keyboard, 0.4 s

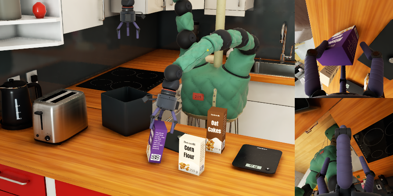R -106 374 2148, 0 100 0, -90 0 44, 102. L 52 649 1505, -23 91 -34, -18 30 94, 88. Camera 770, 0 32 95, 100 0 0

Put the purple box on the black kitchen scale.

L> x34
